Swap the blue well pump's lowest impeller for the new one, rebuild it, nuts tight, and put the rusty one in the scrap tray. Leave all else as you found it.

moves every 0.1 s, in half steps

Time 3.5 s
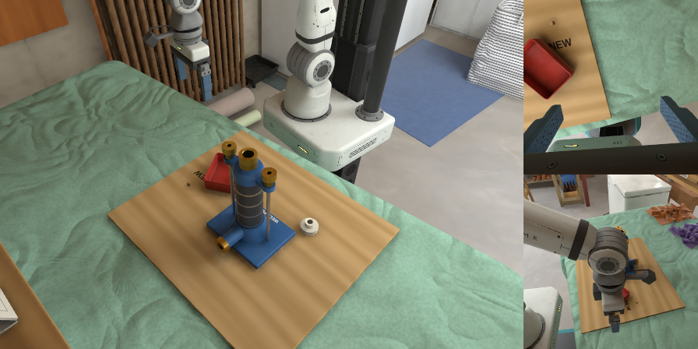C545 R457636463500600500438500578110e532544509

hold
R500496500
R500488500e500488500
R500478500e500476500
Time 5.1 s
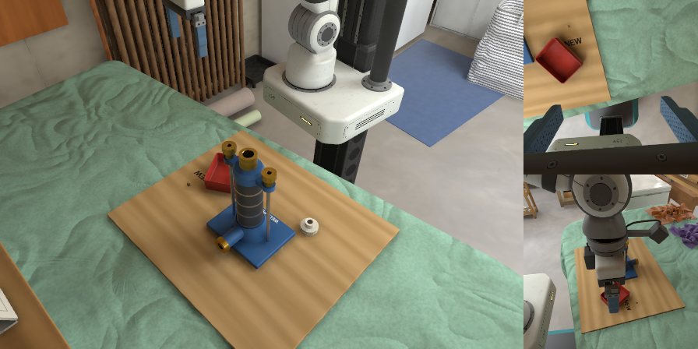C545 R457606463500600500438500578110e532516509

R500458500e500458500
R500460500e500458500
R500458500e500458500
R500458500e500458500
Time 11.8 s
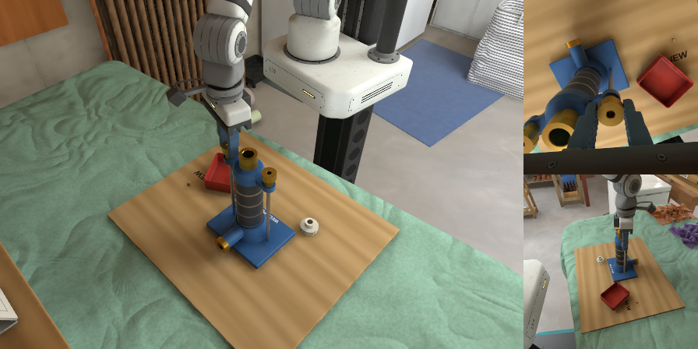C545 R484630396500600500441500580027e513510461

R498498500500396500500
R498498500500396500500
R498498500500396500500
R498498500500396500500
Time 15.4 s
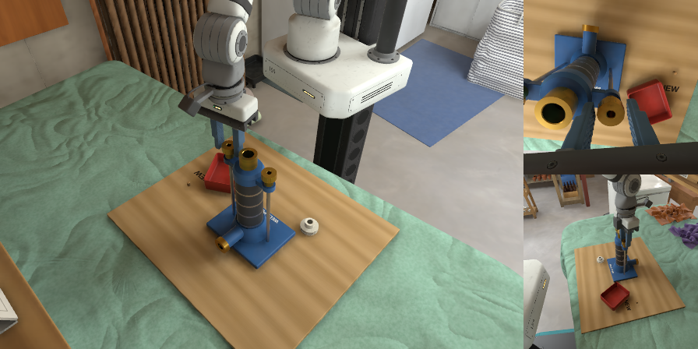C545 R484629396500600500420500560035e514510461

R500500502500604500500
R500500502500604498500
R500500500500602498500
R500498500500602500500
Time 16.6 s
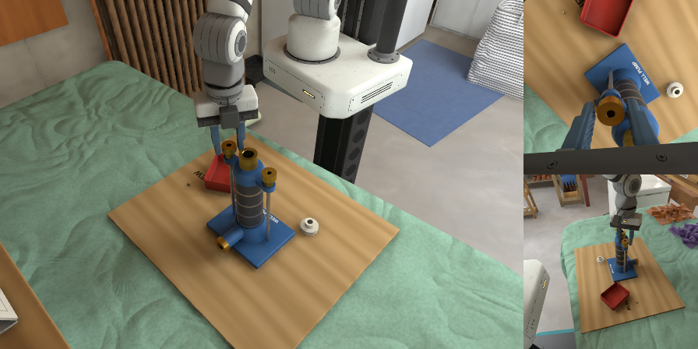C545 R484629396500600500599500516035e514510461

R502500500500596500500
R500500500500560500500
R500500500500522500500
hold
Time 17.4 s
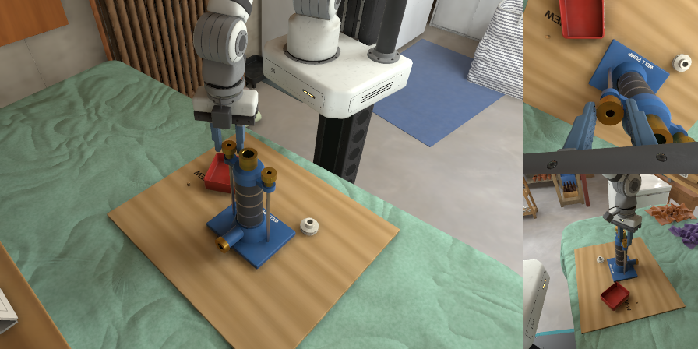C545 R484629396500600500600500491029e514510461

R500500500500414500500
R502500500500398500500
R500500500500398500500
R500500500500398500500
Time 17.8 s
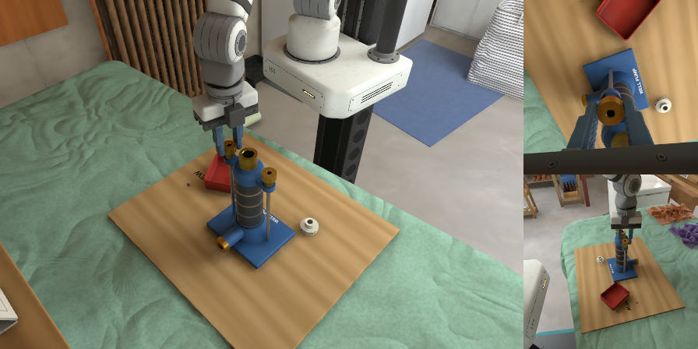C545 R484629396500600500585500553028e514510461

R500500500500396500500
R500500500500396500500
R500500500500396500500
R500500500500396500500
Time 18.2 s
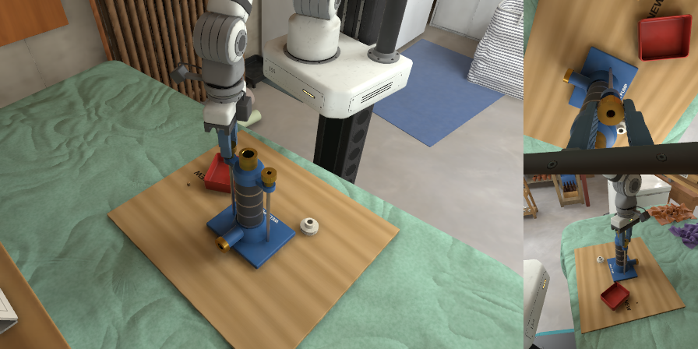C545 R484629396500600500514500599028e514510461

R500500500500398500500
R500500500500398500500
R500500500500396500500
R500500500500396500500
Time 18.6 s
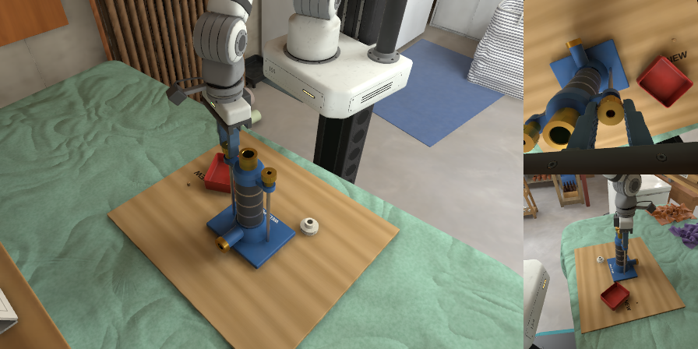C545 R484629396500600500440500580028e514510461

R500500500500396500500
R500500500500396500500
R500500500500398500500
R500500500500398500500
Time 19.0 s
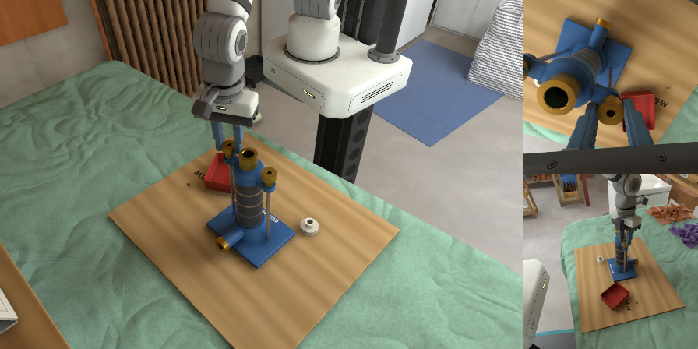C545 R484629396500600500401500516028e514510461

R500500500500396500500
R502500500500396500500
R502500500500396500500
R502500500500396500500
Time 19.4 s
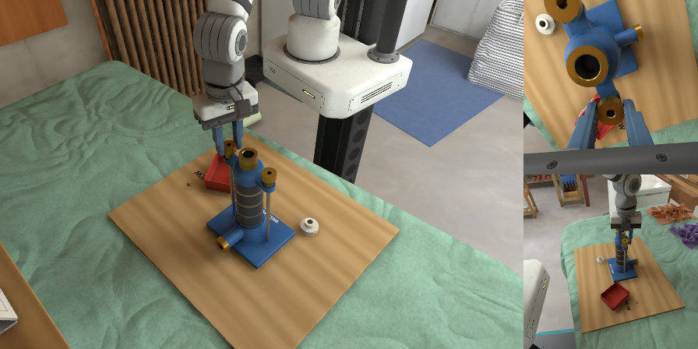C545 R484629396500600500419500441028e514510461

R502500500500398500500
R502500500500398500500
R502500500500396500500
R502500500500396500500
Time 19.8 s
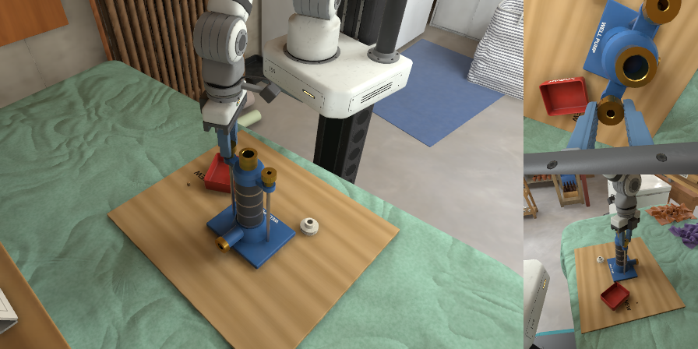C545 R484629396500600500483500401028e514510461

R502500500500396500500
R502500500500396500500
R502500500500404500500
R502500500500440500500
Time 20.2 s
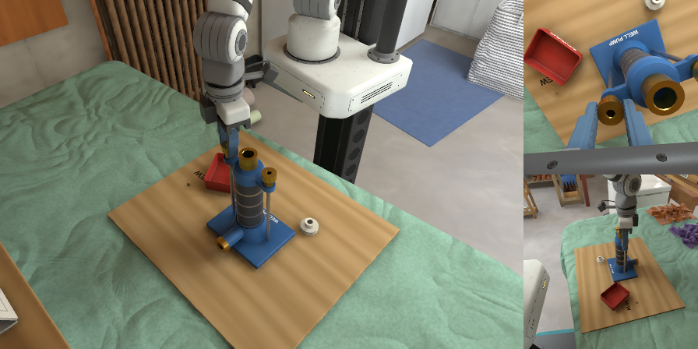C545 R484629396500600500552500415028e514510461

hold
hold
hold
R502500500500506500510
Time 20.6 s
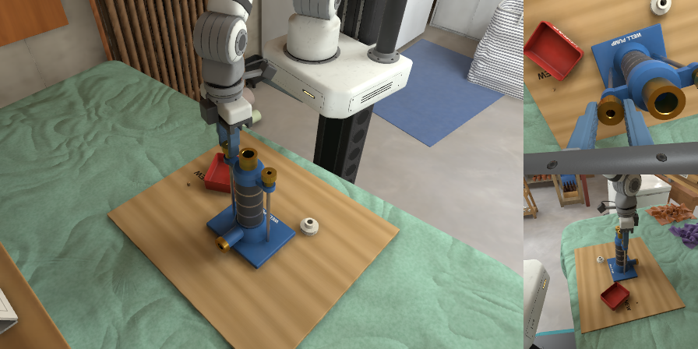C545 R484629396500600500555500417028e514510461

R502500500500518500507
R502500500500552500500
R500500500500586500500
R498500502500600500500
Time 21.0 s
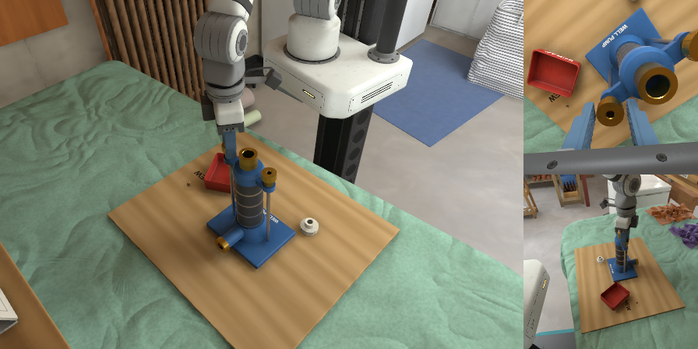C545 R484629396500600500512500401035e514510461

R500500500500604500500
R500498500500604500500
R500498500500602500500
R500500500500602500500
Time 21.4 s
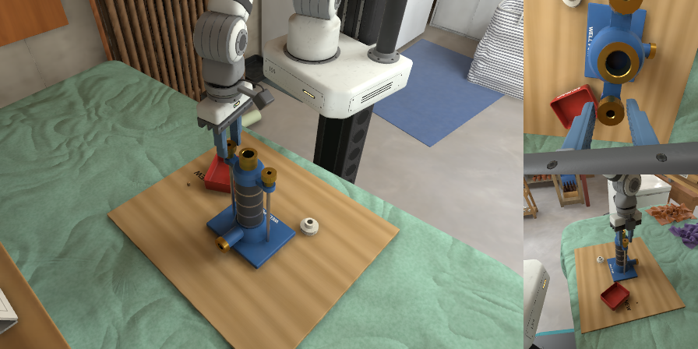C545 R484629396500600500439500421035e514510461

R500500500500604500500
R500500500500604500500
R500500500500604500500
R500500502500602500500
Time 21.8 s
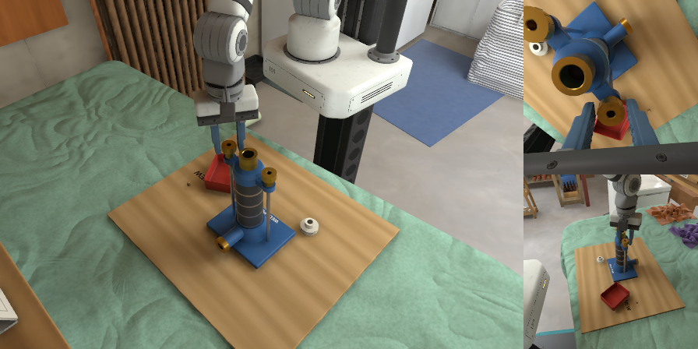C545 R484629396500600500401500487035e514510461

R500500500500602500500
R500498500500604500500
R500500500500604498500
R500500500500602500500
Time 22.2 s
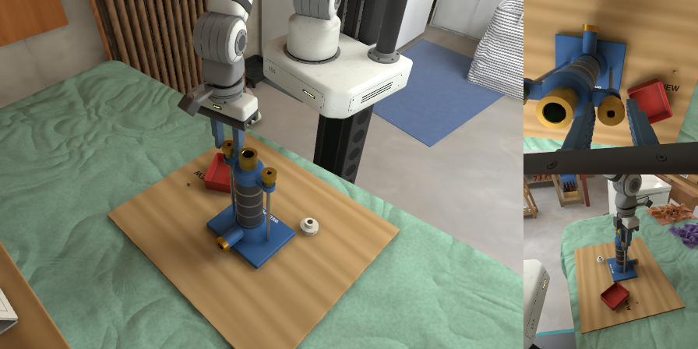C545 R484629396500600500420500560035e514510461

R500500500500602500500
R502500500500604500500
R500498502500604500500
R500498502500604500500
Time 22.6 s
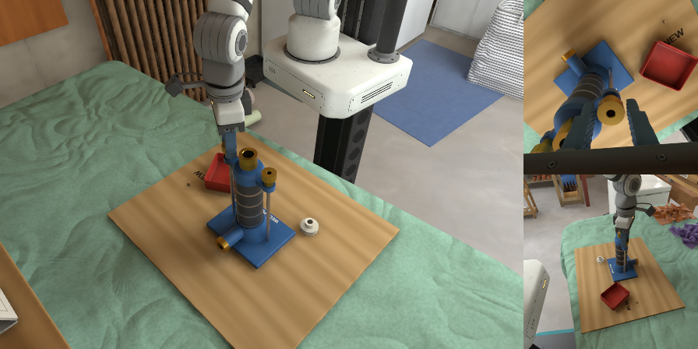C545 R484629396500600500485500599035e514510461

R500500500500604500500
R500500500500602500500
R500500500500602500500
R500500500500604500500
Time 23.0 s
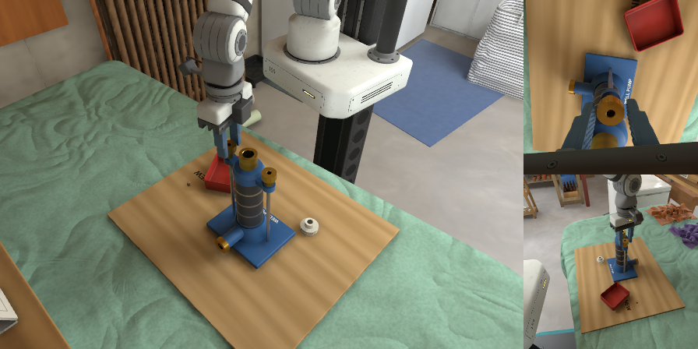C545 R484629396500600500559500581035e514510461

R500500500500604500500
R500500500500602500500
R500500500500602500500
R500498500500604500500
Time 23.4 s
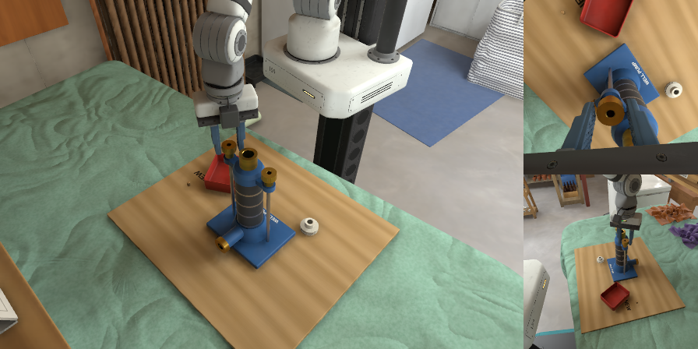C545 R484629396500600500599500517035e514510461

R500498500500596500500
R500500500500560500500
hold
hold
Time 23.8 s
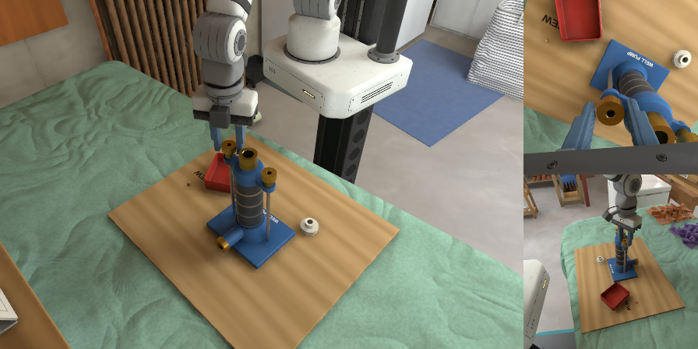C545 R484629396500600500598500480035e514510461

R500500500500500500500
hold
R500498500500498500465
R500498502500494500500
R500500502500484500500
R500500500500450500500
